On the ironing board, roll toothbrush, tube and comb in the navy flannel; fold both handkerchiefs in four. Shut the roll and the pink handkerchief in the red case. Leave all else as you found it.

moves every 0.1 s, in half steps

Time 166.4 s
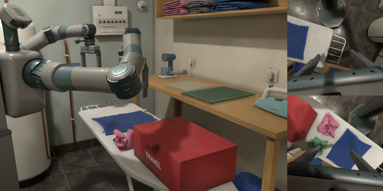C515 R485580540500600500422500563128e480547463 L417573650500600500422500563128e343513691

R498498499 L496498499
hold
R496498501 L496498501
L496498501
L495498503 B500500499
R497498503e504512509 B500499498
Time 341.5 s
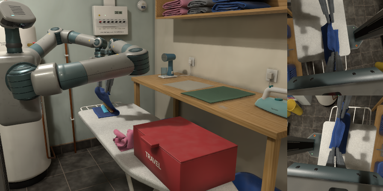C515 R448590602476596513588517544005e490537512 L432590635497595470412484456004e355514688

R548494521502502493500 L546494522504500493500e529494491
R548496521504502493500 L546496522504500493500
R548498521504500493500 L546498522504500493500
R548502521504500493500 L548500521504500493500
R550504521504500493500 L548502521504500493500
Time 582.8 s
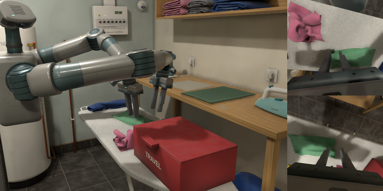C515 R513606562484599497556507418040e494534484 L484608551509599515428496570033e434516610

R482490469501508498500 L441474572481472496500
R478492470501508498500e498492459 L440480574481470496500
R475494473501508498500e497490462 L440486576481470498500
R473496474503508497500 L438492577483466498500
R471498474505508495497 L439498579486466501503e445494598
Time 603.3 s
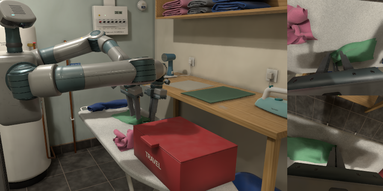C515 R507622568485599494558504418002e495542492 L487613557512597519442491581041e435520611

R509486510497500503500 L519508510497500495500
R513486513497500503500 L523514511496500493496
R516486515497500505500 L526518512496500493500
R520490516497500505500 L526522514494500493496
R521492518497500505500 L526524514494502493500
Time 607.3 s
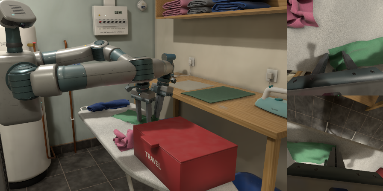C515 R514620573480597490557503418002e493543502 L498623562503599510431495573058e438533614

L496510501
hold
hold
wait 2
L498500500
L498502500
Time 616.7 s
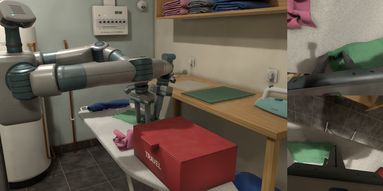C515 R514619573481598490557503418002e493543502 L497625563503600509431496572057e438535616

hold
L495504503500500500490
L495504505
L493504506502500501494
L493504506
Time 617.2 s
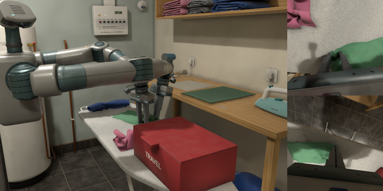C515 R514620573480598490557503418002e493543502 L497625563504600509431496572036e437535616

L493504506502500501492
L491504506
L491504506500500500492
hold
L493502506502500500493
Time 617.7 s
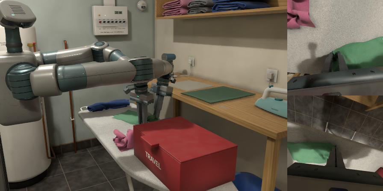C515 R514620573480598490557503418002e493543502 L496625563503600509431496572020e437535617

L493502506
L493504506502500500494
hold
hold
L493504506500500500495
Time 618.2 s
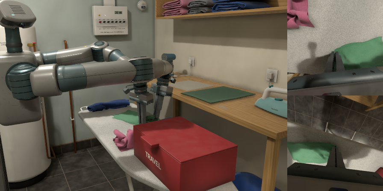C515 R514620573480598490557503418002e493543502 L496625564504599509431496572008e437534617

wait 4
L495502503
hold
L495504503
hold
hold
hold
R496496501 L495500503
R494494501502500500500 L495496503
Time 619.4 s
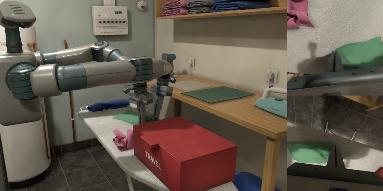C515 R514619573480598490557503418002e493543502 L495625564504600509431496572004e437534618

R492490502 L493488504500502500500
R490486502501500498500 L491478504
R486484501501500496500 L488470503499506496500
R484482500 L486464503499506496500
R484480500499500494500 L482464502499508494500
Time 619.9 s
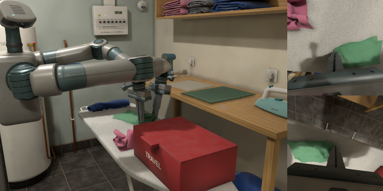C515 R512617573482598491558503418002e493542501 L494621565505599509433497574004e436531620

R484478500e498482499 L478466501499508494500
R485480499499500494500e498482499 L476470502499508494500
R485482499e498484500 L476476502499506496500
R488486501 L480482501
R492488500500498498500 L484486500500504498500
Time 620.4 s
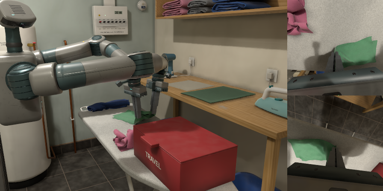C515 R510614573485598490558501418002e493538499 L490616565509599508436499577004e433527624

L490490500
hold
R496498501
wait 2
R495494505501498498500 L495492503
R490486511501496498500 L491486506500498498500
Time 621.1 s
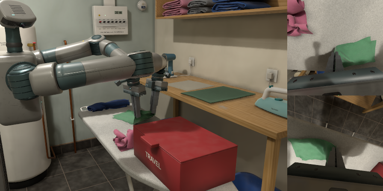C515 R509613573486598490558500419002e493537499 L489615565509599508437500578004e433526625

R484478518501492496500 L486478512497498497500
R477472526501488494500 L481472517497496495500
R469468534501486494500 L477466524496496493500
R463466542500486492500 L473464531496496493500
R458466547498490492500 L468466537494498493500
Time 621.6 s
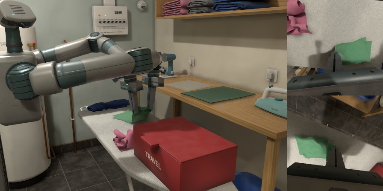C515 R505608578490599490564499423002e492534503 L486610569513599506435504576004e429522631

R454468550496494493500 L464470539492500494500
R453474551496496493500 L463472542492500494500
R453478551496498493500 L460476540492500494500
R453484551496498491500 L458484541492502494500
R451490551494498491500 L458490541492502492500e453498569
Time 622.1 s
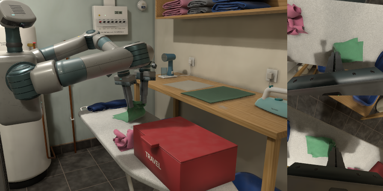C515 R497604588495599487566493425002e489530513 L480605577517599501435510576004e421518644

R451498551494498491500 L460498540489502490500e451502569
R451506551494498491500 L460504540489502490500
R453514551494498491500 L462510540487502491500
R454520550493498489500 L462516538487502491500
R456524548491500490500 L462522538487502491500
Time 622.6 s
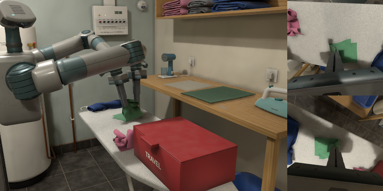C515 R488605599502598482567486427002e483529526 L472607585524597494437520575004e411520658

R455526546491500490500 L462526538487502489500
R457532543491500490500 L464530538487502489500
R458536541493498489500 L465534535487504487500
R462542538493498487500 L467538533487504487500
R467544535493498487500 L468542530487504487500
